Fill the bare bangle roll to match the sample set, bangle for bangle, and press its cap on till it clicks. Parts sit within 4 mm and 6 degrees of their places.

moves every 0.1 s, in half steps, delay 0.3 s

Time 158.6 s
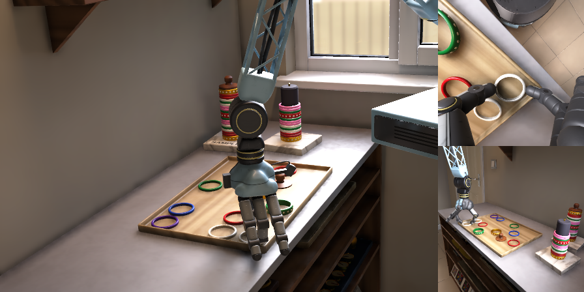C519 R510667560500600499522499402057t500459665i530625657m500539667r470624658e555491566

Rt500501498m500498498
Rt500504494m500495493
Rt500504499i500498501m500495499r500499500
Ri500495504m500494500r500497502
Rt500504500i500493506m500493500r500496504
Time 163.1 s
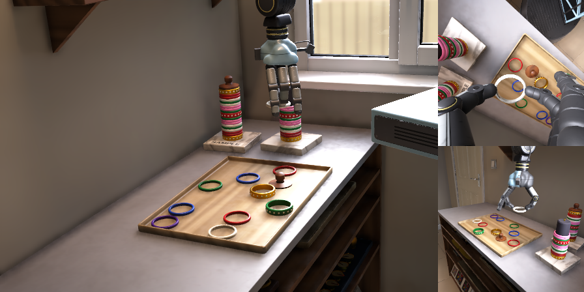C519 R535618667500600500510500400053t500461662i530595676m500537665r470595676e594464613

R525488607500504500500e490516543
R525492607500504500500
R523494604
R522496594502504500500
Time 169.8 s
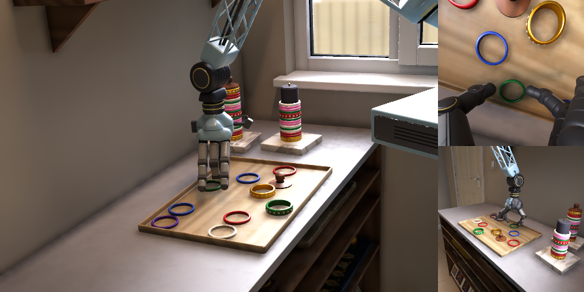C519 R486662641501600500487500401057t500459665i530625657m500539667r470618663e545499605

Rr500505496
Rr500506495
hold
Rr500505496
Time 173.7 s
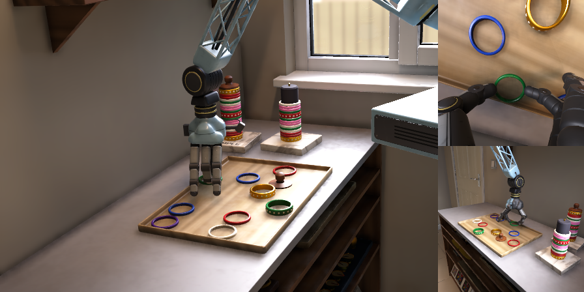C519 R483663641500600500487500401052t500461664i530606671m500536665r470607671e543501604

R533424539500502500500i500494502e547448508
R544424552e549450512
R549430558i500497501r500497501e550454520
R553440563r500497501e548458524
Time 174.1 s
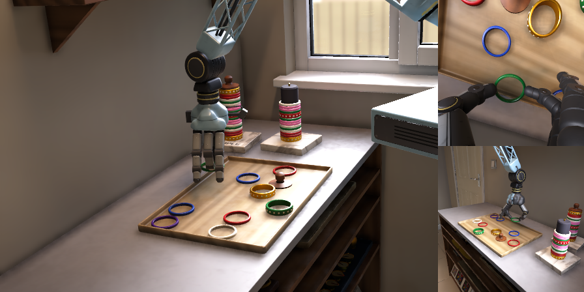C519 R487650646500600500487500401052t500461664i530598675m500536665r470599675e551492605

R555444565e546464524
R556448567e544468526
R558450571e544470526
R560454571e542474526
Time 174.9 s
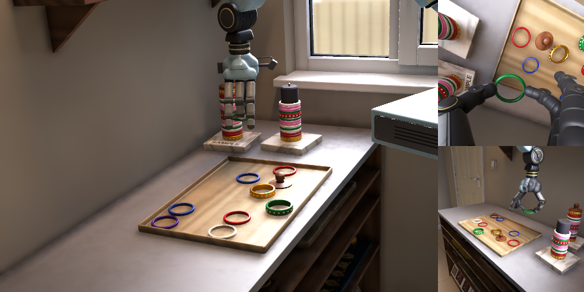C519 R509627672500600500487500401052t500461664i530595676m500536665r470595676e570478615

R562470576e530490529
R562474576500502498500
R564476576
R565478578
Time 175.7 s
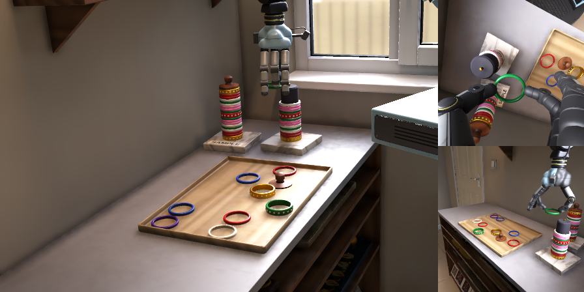C519 R537614706500600500485500401052t500461664i530595676m500536665r470595676e585472628

R522500526
R511500513
hold
hold
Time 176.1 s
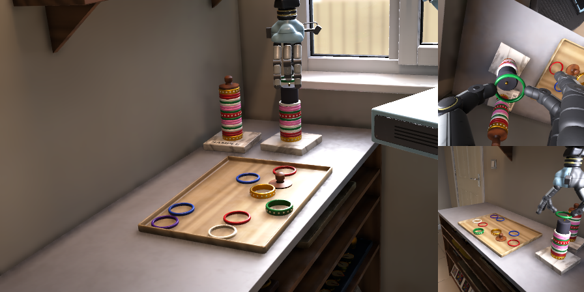C519 R547613717500600500485500401052t500461664i530595676m500536665r470595676e588473635

hold
hold
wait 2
R498516500
R498532500
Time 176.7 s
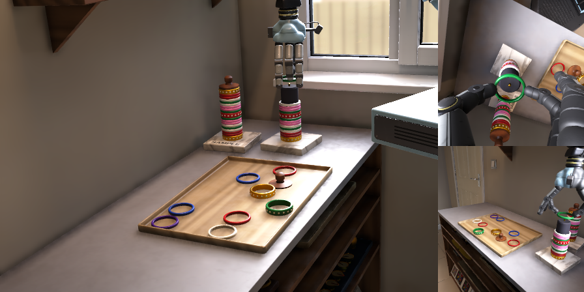C519 R547613718500600500485500401052t500461664i530595676m500536665r470595676e588473635

R498540500
R500536500
R502542500
R500550500
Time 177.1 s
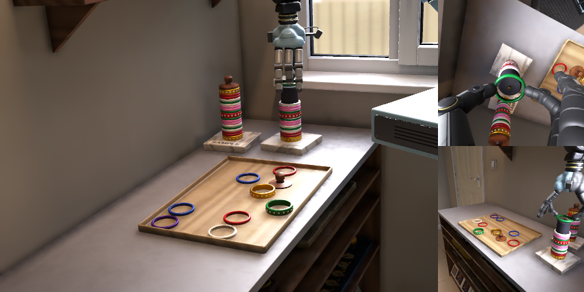C519 R547618718500600500485500401052t500461664i530595676m500536665r470595676e586474636

R498542500e483518515
R498530498t500507497m500491497r500499500e485514509
R500514498t500502499m500497499r500499500e494506503
R500504498t500500501m500500501r500501500
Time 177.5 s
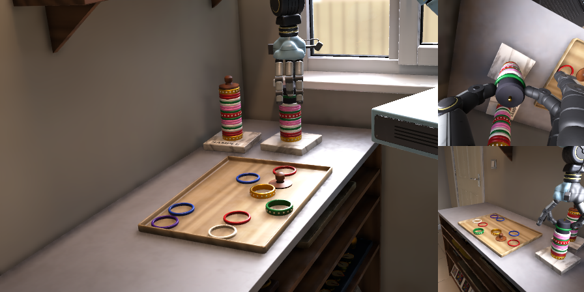C519 R547628718500600500485500401052t500461664i530595676m500536665r470595676e583478640

Rt500499502m500501502r500501500
Rt500499503m500502503
Rt500499503m500502503
Rt500499503m500502503
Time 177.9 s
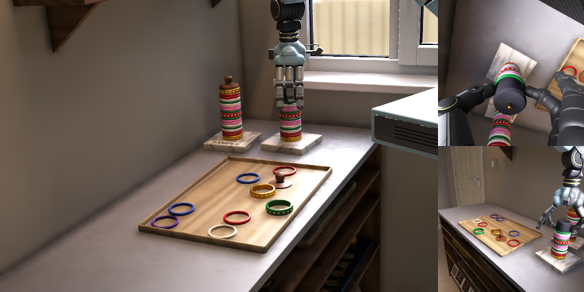C519 R547630718500600500485500401052t500460664i530595676m500536666r470595676e581480642

hold
hold
hold
Rt500501499
Rt500501499
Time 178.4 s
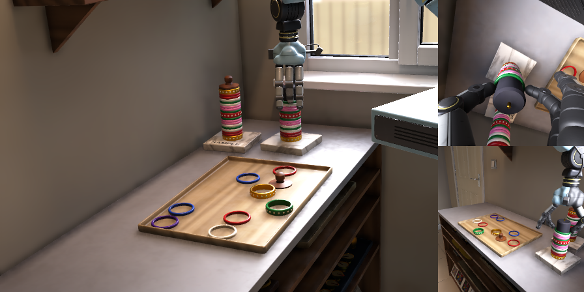C519 R547630717500600500485500401058t500458668i530595676m500539670r470596676e581480641

hold
R504500498
R519498494
R538496481500502500500t500499499i500529481m500501497r500529481
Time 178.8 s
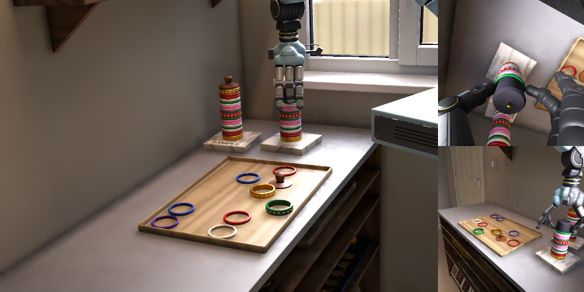C519 R547630718500600500485500401057t500458668i530595676m500539670r470596676e581480641

R551500450500512500500t500501499i500529482m500499499r500528482
R547504420500522500500t500503499i500520488m500495499r500519488e522466456
R525512400500528500500t500500498i500509493m500500499r500509493e509472445
R501518394500530500500t500501500i500502498m500499499r500503498e495480441
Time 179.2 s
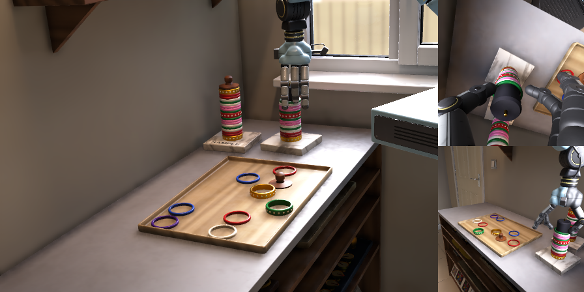C519 R552630714500600500484500401057t500458667i530608669m500539669r470609669e584478641

R485520394498528500500t500502499i500499501m500497498r500499501e485486442
R475520395498528500500t500499499i500503497m500502499r500501498e481492444
R467522395498528498500e477496446
R463524396498528498500i500504496r500504497e475500446
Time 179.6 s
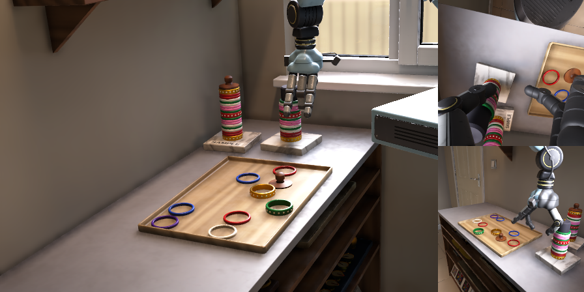C519 R556633693499600501463500407054t500460666i530622659m500537668r470624658e586472629

R459524400500528500500i500504496e473502445
R459524400500528500500e471506445
R454522402498528500500t500499501i500505496r500502498e469508443
R452524401498528500500e469512441
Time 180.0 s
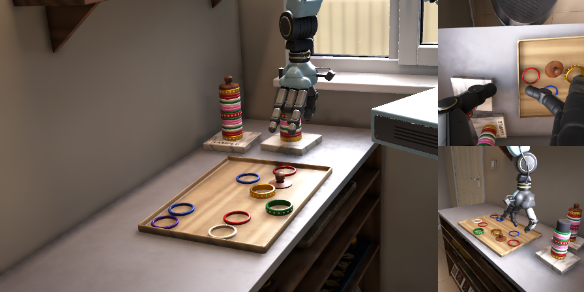C519 R548639667500600501441501419056t500460664i530621660m500539667r470623659e580471614

R450524403498528502500i500503497e469514439
R450522403500528502500e469514437
R450522403500528500500e470516435
R448524403498528500500e472520433
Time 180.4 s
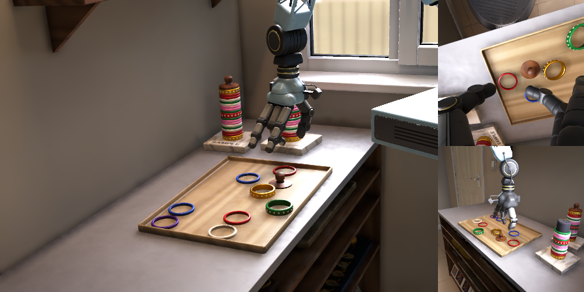C519 R538643648501600500427501432057t500459665i530625657m500539667r470625657e574473604

R448524405498528502500e472524431
R446522407500528502500
R446522407500528500500
R444522407498528500500
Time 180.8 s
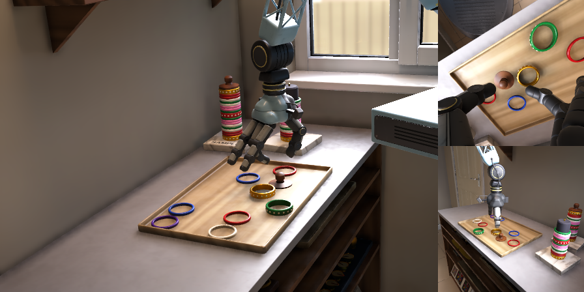C519 R527648627501600500413501450057t500458665i530625656m500539667r470625657e567477588

R444522407498528502500e482532426
R444522407500528502500e485536420
R442522407500528502500e487538421
R442520409498528502500e489540423
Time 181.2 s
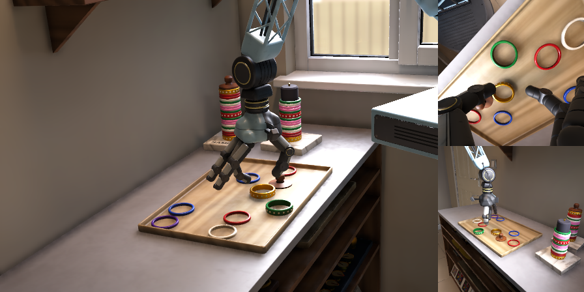C519 R513654604501600500404501473057t500458665i530625656m500539667r470625657e560485567

R442520409498528502500e492542425
R444520411500528500500
R449518419500524500500
R456512434500520502500
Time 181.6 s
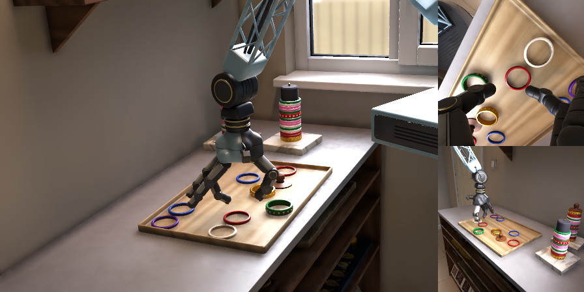C519 R502658586500600500400500492057t500458665i530625656m500539667r470625657e558492553

R468508453500514502500
R481504468498508502500
R491502485498504502500
hold
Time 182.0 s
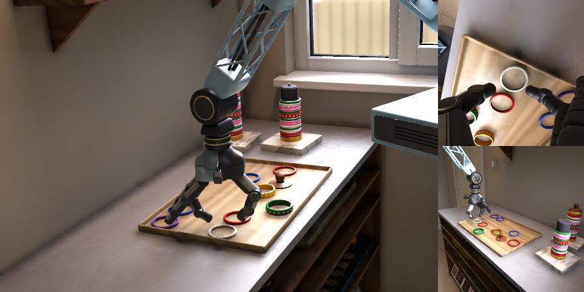C519 R491662570501600501401500510057t500458665i530625656m500539667r470625657e557501539

hold
hold
hold
hold
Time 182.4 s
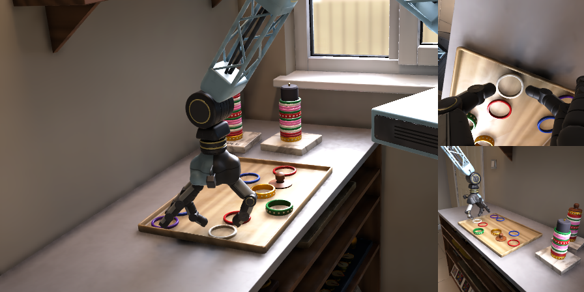C519 R490662567500600500401500513057t500458665i530625656m500539667r470625657e557503536

R500500500
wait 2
R501508506
R503516510e490514497
R501520508e490514497
R502520502502500502500
R502520502
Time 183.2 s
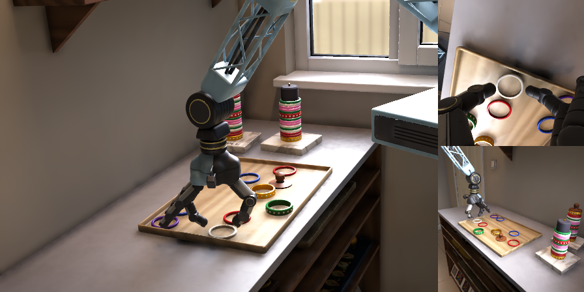C519 R490663567500600500401500513057t500458665i530625656m500539667r470625657e556503537

R500516500500500502500
R500508500
hold
hold
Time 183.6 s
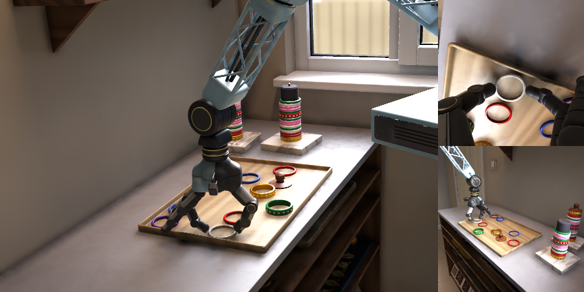C519 R490667568499600501401499513057t500458665i530625656m500539667r470625657e554506536

Rt500502499i500499501m500497500
Rt500505498i500496504m500493498r500496503
Ri500493506r500493506
Ri500493506r500493506
Ri500496503m500494499r500494505
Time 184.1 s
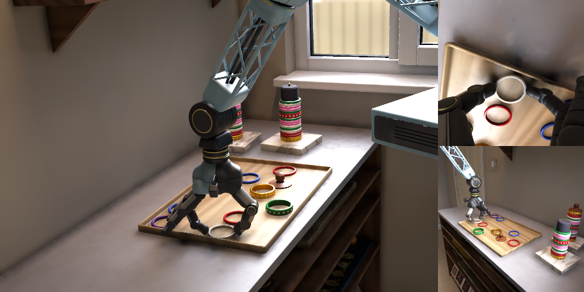C519 R490668569499600500401499513057t500459665i530625657m500539667r470625657e554506537

R500500500i500496503r500494505
Rt500503499i500496503m500495499r500495504
R500500498t500503499i500495504m500494498r500495503
R500496498t500504499i500494504m500493498r500497502
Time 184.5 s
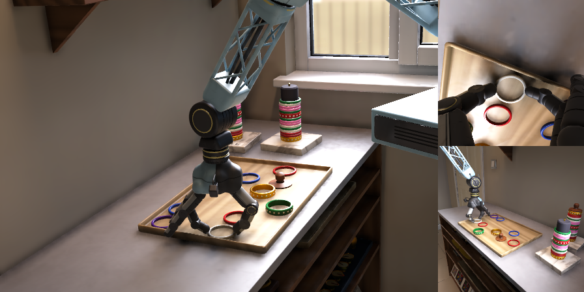C519 R490668569499600500401499513053t500461664i530618662m500537665r470618663e554506537

R500488500500500498500m500492498r500496502
R500482502t500506498i500496503m500492497r500494503
R500478500i500494503m500491497r500493504
R502478500t500507498i500494504m500490497r500493504
